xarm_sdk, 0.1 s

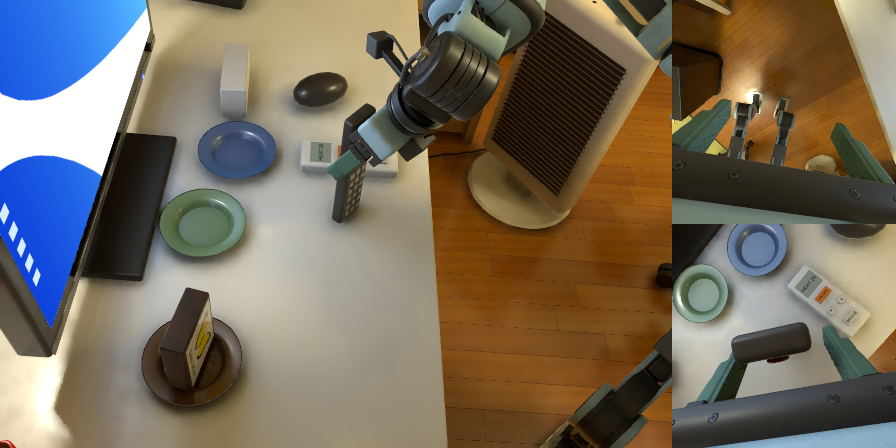R 343 -569 138, 7 -47 -88, -99 -13 -1, 81. L 431 -34 287, 0 0 -100, 0 -100 0, 110. Camera 812 -190 764, -46 -40 -79, -73 68 9
right.set_servo_cartesian([342.6, -568.8, 138.2, -179.6, -28.1, -82.6])
right.set_gripper_position(629)
left.set_servo_cartesian([430.8, -33.8, 286.7, -180.0, 0.0, 0.0])
left.set_gripper_position(850)

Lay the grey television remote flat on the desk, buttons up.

right.set_servo_cartesian([342.3, -567.2, 127.1, -179.9, -37.5, -82.4])
left.set_servo_cartesian([430.8, -33.8, 287.0, -180.0, 0.0, 0.0])
